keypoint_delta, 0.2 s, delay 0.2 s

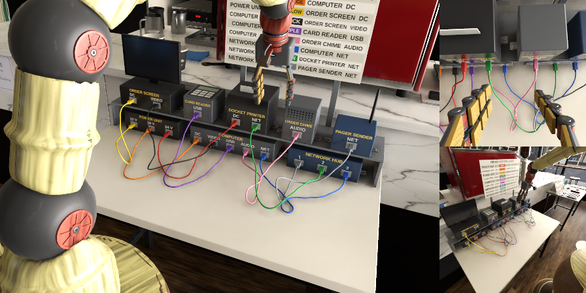R 165 408 978, 11 97 24, 93 -1 -38, 70. Base. Camera 682, 2 51 86, 100 -3 0

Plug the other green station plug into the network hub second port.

R408458513499498505499500505
